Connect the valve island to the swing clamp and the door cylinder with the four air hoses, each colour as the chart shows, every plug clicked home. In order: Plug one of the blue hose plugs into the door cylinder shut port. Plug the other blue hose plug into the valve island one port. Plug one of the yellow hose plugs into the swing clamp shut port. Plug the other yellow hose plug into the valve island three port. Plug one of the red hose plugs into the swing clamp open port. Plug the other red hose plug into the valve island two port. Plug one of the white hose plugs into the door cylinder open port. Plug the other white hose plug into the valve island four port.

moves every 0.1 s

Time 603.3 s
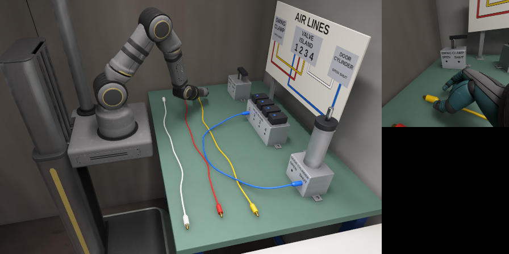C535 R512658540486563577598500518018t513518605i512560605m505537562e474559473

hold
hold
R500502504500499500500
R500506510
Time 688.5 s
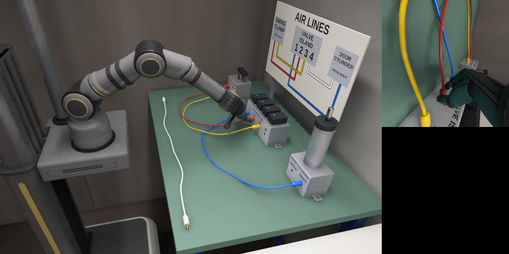C535 R561656481574566507475517595001t512531604i513552605m506538553e472574438

Rt500501500i500499500
Rt500499500i500501500
Rt500499500i500501500
Rt500498499i500502499
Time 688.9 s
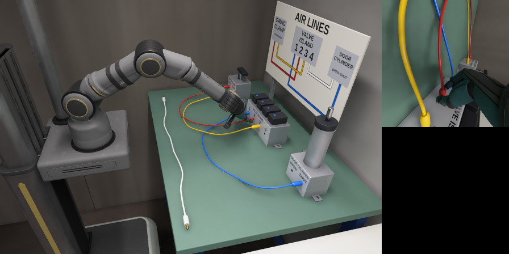C535 R561656481574566507475517595004t513529605i513554606m506538553e472574438

Rt500498500i500502500
Rt500492500i500506500m500499503
Ri500505500m500499506
Ri500502500m500499507
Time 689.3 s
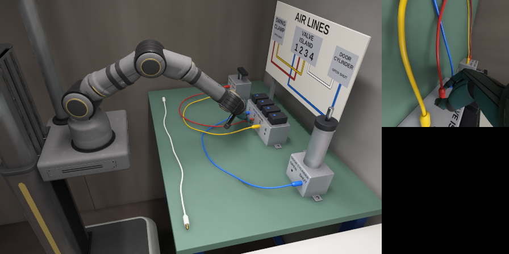C535 R561656481574566507475517595013t513522605i513559605m506537556e472574438

Rt500498500m500500506
R499500499500500499500m499500504
R498499499501500497500
R496499499502500494500i499499500m500500502
